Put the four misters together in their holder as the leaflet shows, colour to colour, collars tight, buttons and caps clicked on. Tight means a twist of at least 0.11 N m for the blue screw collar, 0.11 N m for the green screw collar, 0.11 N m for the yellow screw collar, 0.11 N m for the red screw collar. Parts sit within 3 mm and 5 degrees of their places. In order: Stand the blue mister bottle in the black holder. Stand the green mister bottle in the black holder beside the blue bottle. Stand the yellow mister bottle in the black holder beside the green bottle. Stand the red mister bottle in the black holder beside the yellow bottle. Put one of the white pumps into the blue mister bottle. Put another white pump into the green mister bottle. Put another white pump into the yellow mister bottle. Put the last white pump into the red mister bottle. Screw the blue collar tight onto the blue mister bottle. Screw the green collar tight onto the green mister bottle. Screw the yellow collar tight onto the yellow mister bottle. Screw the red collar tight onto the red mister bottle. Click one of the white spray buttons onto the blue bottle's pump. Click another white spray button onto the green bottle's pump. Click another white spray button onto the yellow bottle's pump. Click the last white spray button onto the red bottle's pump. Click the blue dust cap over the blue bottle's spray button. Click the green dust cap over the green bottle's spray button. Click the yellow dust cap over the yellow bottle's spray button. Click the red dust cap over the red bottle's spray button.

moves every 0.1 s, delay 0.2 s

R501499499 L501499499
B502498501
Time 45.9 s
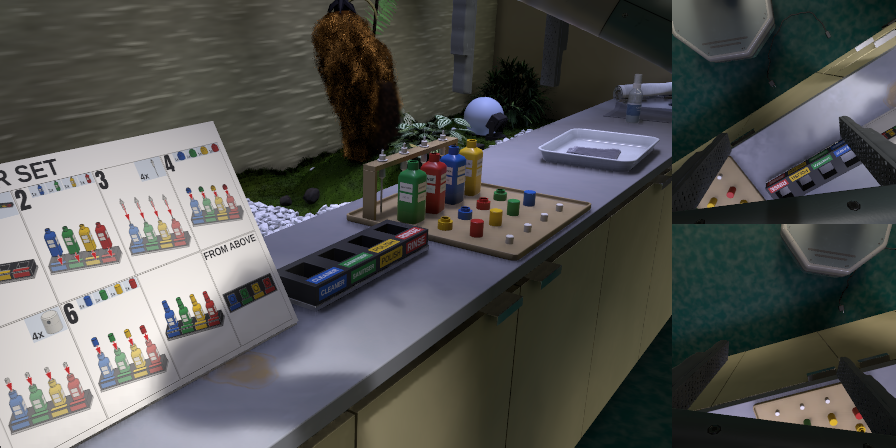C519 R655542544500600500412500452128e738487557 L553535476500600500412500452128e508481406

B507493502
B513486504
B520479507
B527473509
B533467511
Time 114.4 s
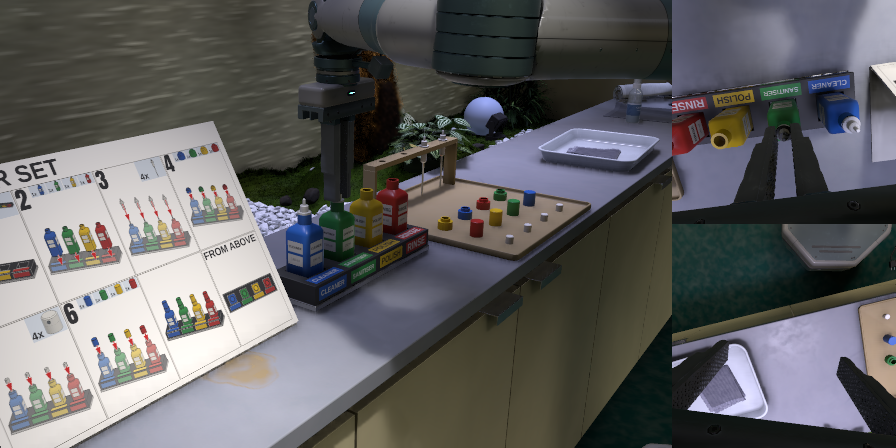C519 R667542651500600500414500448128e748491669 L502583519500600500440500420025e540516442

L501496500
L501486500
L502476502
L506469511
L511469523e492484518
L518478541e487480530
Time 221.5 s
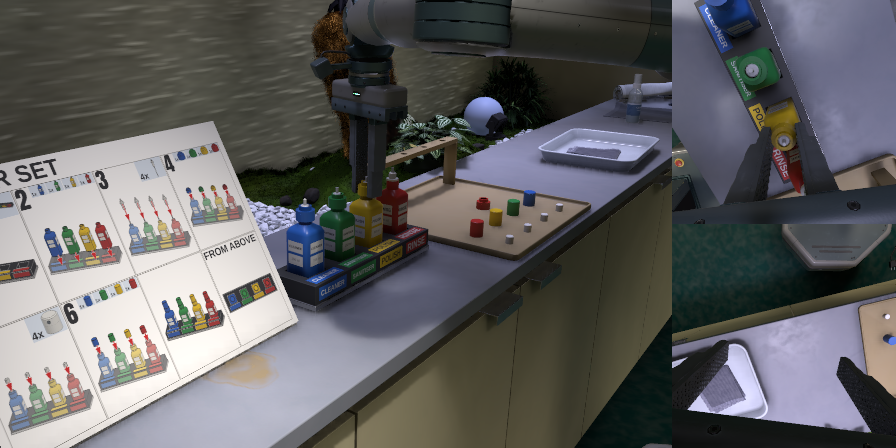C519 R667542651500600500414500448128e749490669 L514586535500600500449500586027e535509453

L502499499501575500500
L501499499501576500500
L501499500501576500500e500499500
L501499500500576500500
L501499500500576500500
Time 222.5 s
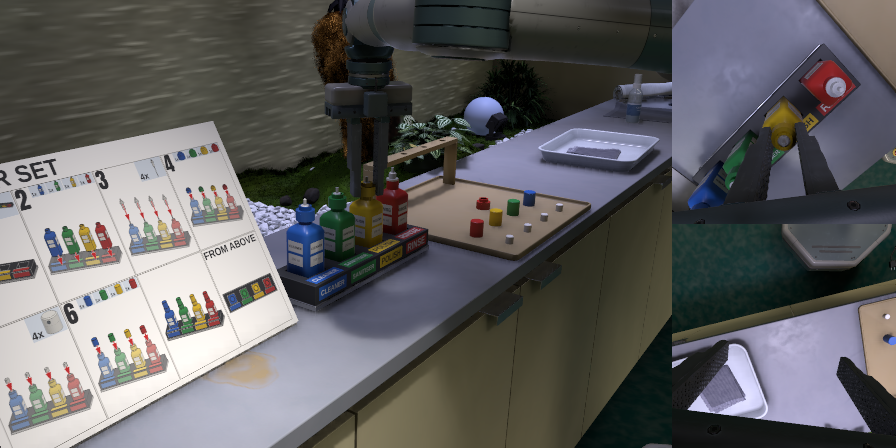C519 R667542651500600500414500448128e749490669 L514586534500600500599500517027e535510452

L502499500500576500500e499501502
L502499500500576500500
L501499500501576500500e500498501
L501499500501577500500
L501499500500577500500
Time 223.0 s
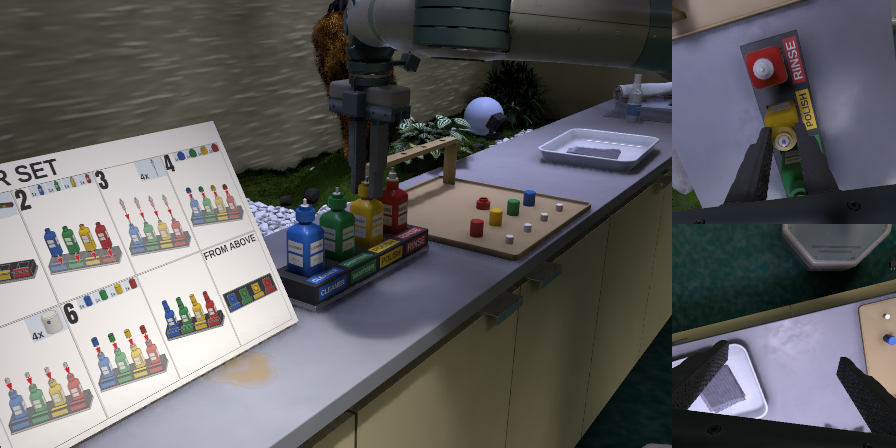C519 R667542651500600500414500448128e749490669 L514586535499600500565500424027e535511452

L501499500500577500500
L502499500500576500500e499500502
L502499500500576500500
L502499500500576500500
L502499500500573500500e499498503
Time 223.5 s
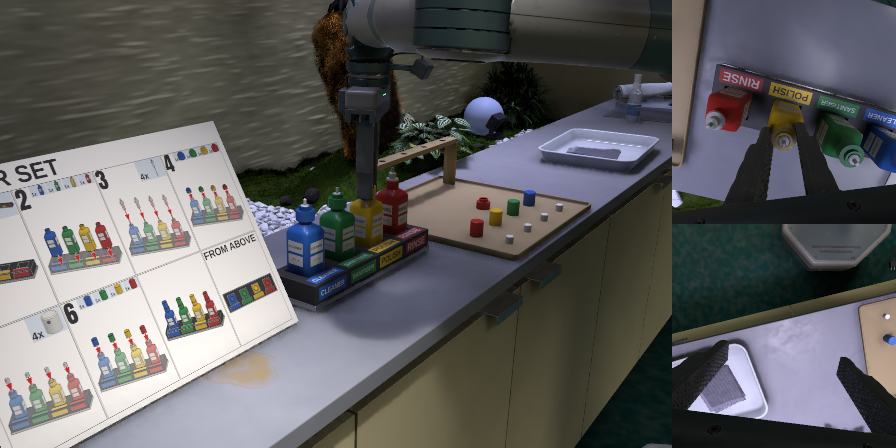C519 R667542652500600500414500448128e749490669 L514586535500600500467500406027e535511452

L502499500500554500500
L501499500501533500500
hold
hold
L501499500500503500500
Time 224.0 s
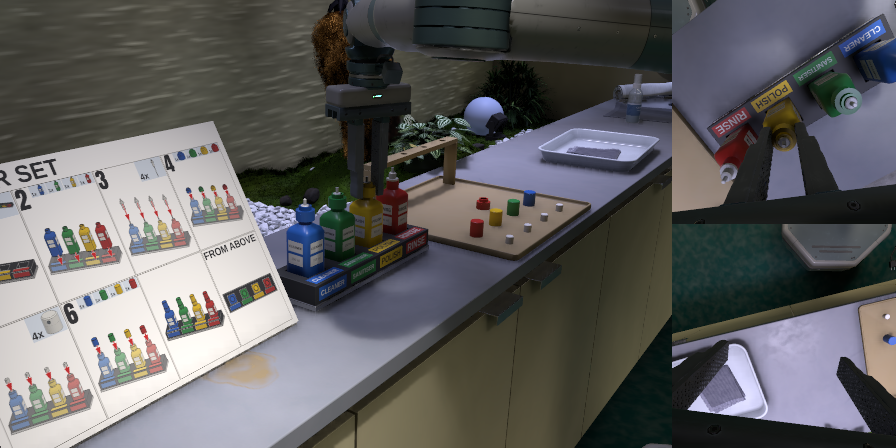C519 R667542651500600500414500448128e749490669 L514586534500600500411500454027e535511452

hold
L501499500500502500515
hold
hold
hold
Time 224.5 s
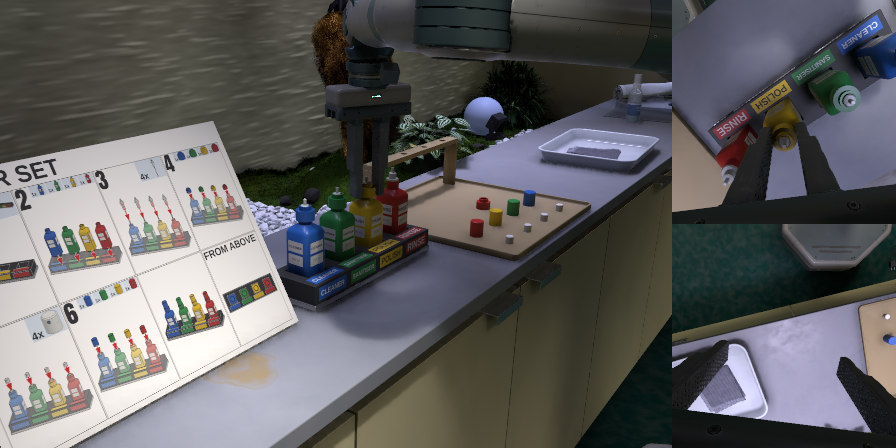C519 R667542651500600500414500448128e749490669 L514586534500600500410500456041e535511452

L501497500
L501489500
L502478500
L504466503
L508460508500497500500
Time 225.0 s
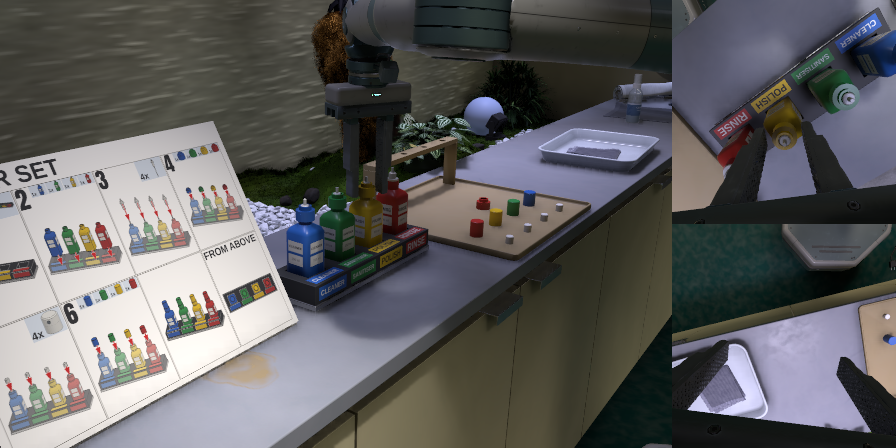C519 R667542651500600500414500448128e749490669 L514584535500600500410500457041e535510452

L516468518500485500500
L525480528500470500500
L534493539500458500500e490482536
L541501547500451500503e489479544
L545505551500449499500e489478551
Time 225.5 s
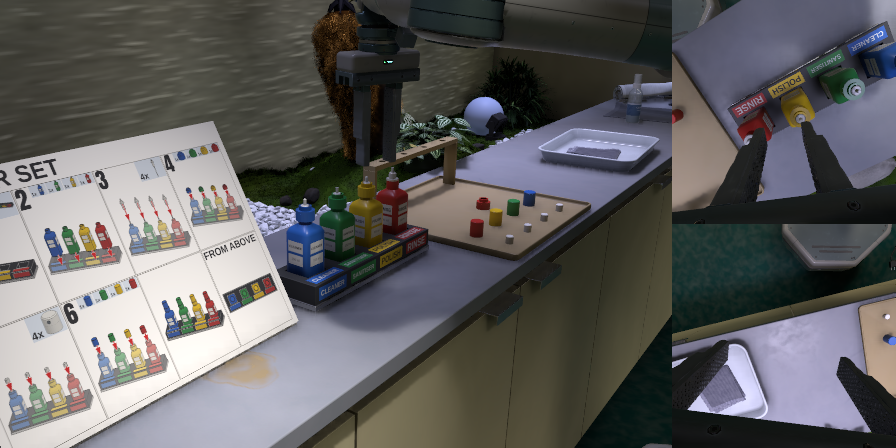C519 R667542651500600500414500448128e749490669 L519574541500600500419500441041e535507455

L547508552500449499500e490480555
L546513551500447499500e491485556
L545517550500446499500e493487559
L544522550501444500500e495491561
L543526549501444500500e497493563
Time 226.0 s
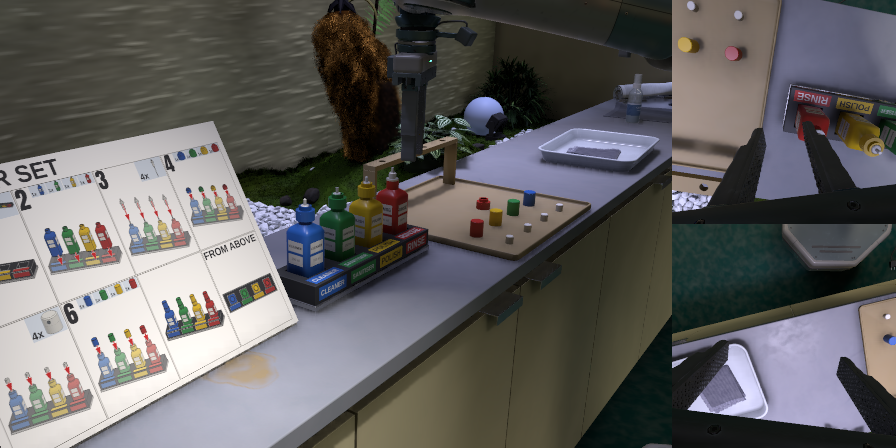C519 R667542652500600500414500448128e749490669 L535577560499600499475499403044e531499474

L543529549501444500500e499497564
L543530549501445499500e502500567
L543530549501445499500e505503568
L542530549501446500500e508505569
L542530549501446500500e511508569
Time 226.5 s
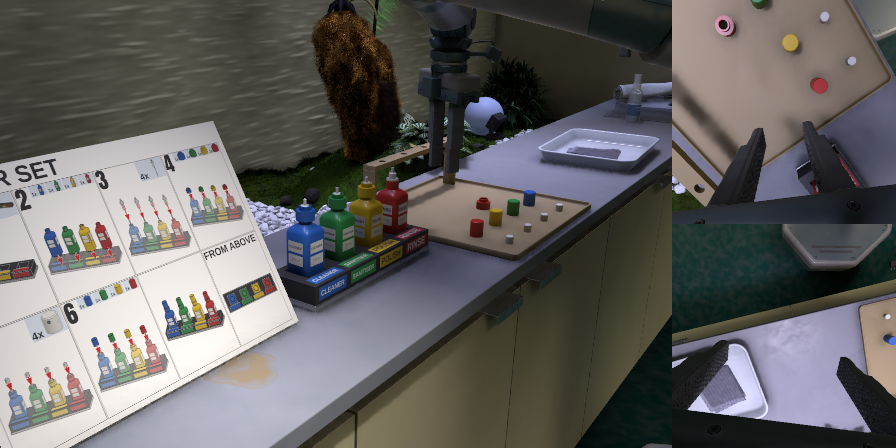C519 R667542652500600500414500448128e749490669 L552588580500600499549499413044e530496499

L543530549501446500500e514510568
L542530548501446500500e518511568
L541529546501448500500
L534524539501456500500
L526519529501466500500
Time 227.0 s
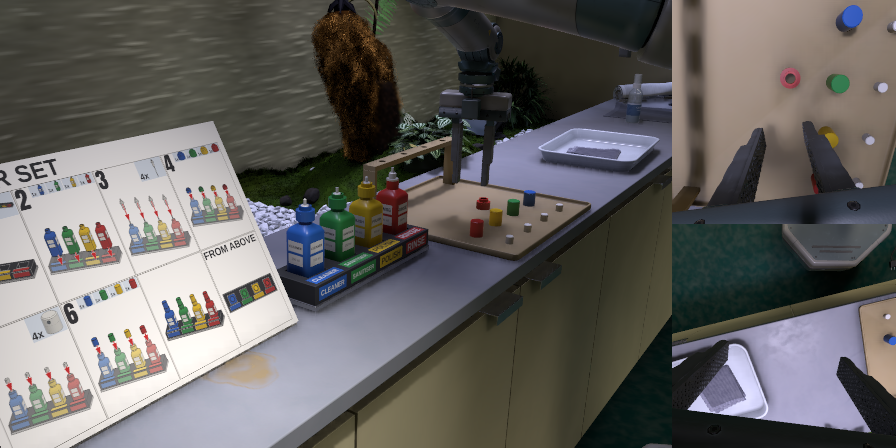C519 R667542652500600500414500448128e749490669 L569600599500600499595500468044e535498526

L516511518501479500500
hold
hold
hold
hold
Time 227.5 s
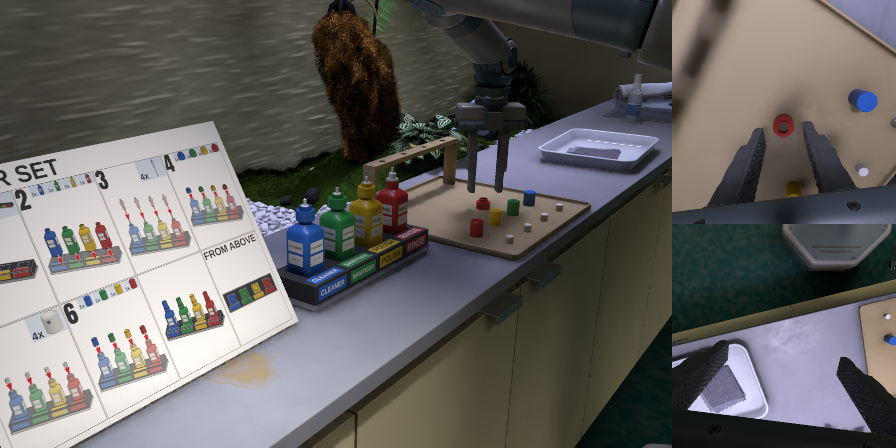C519 R667542652500600500414500448128e749490669 L577606609500600499600500505044e540502541

hold
hold
hold
L499499498
hold
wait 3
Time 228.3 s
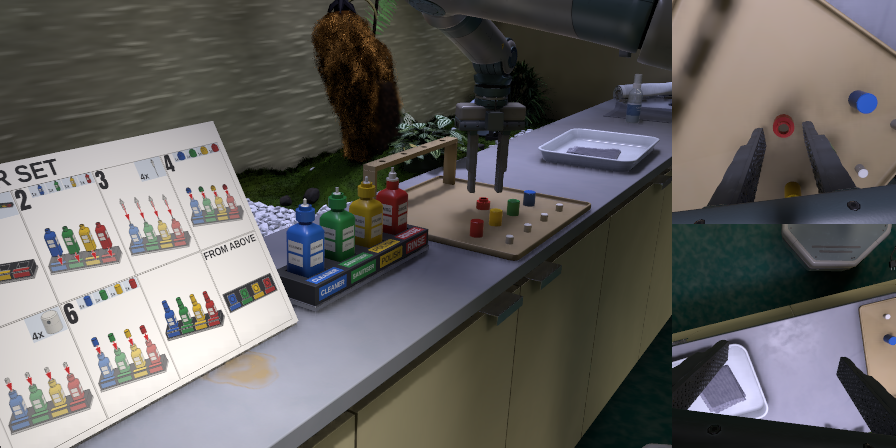C519 R667542652500600500414500448128e749490669 L577606609500600500600500505044e540502541

L500507499
L500514499500500500495
L500520499
L500520499
L500516499
L500511499
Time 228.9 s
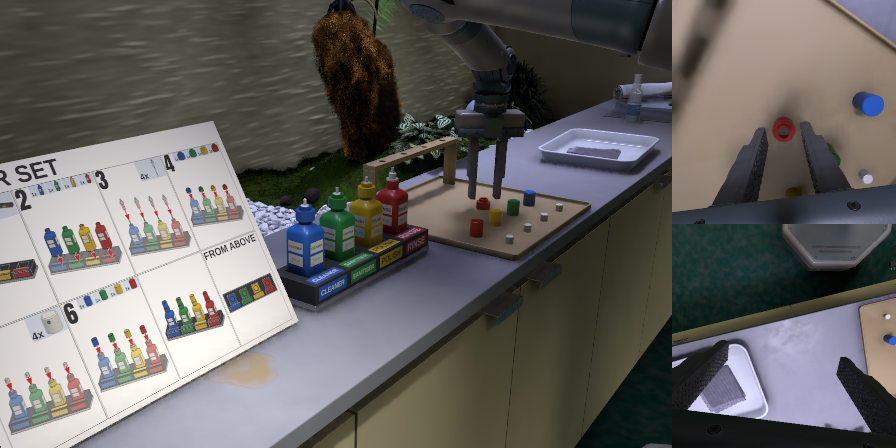C519 R667542652500600500414500448128e749490669 L577610609500600500600500505039e540504542

hold
L500503499
hold
L500500499501500500461
hold
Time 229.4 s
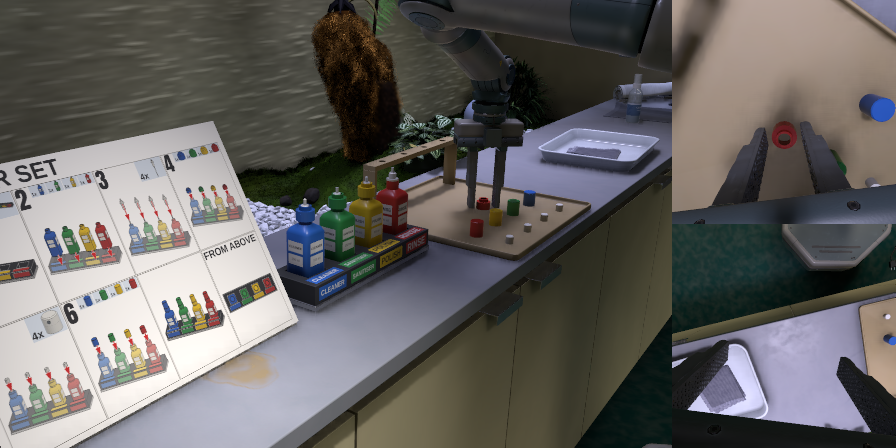C519 R667542652500600500414500448128e749490669 L577614609500600500600500505039e540507543

hold
hold
L500497499
L500489499
L500478498500499500500
L496466494500497500500e500478492
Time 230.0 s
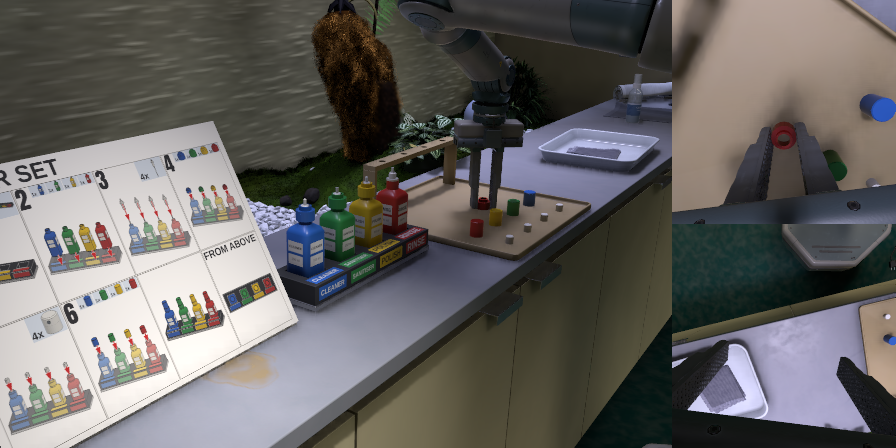C519 R667542652500600500414500448128e749490669 L577614609500600500600500505027e540507542

L491459488500491500500
L482459478499475500500
L474463468499458500500
L467467460499445500500
L463468455500440500500e487479444
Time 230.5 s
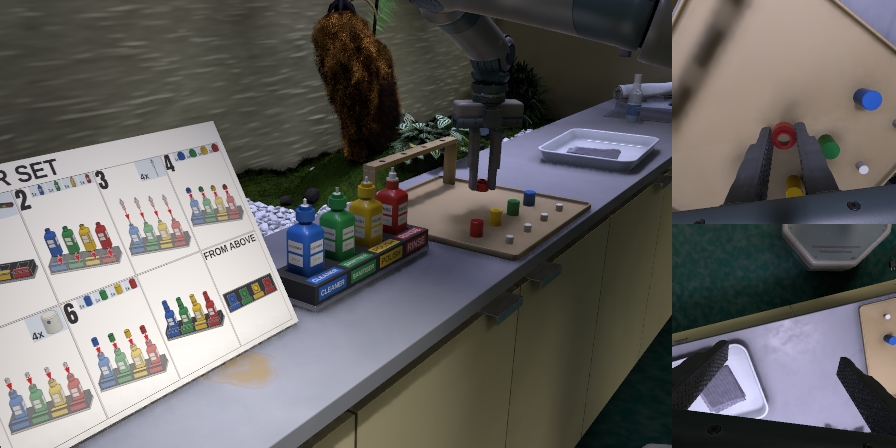C519 R667542652500600500414500448128e749490669 L574603606500600501599500514027e539499537

L460467452500438500500e489479440
L460467451500437500500e491480437
L460467450499436499500e492489436
L459467451499436499500e492499435
L459467451499436499500
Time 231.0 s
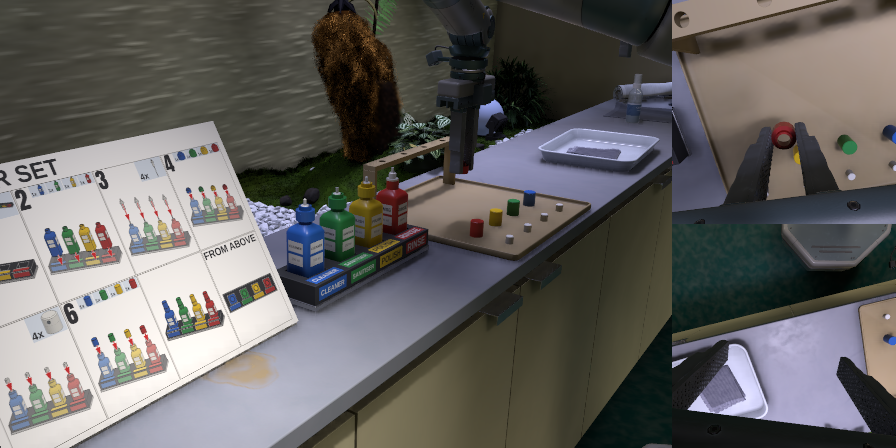C519 R667542652500600500414500448128e749490669 L560590590500600501560499580027e533490514

L459467451499436500500
L459468451499437500500e500507440
L460467451499437500500e502510442
L460467451499437500500e504510446
L460468452499438500500e506507452
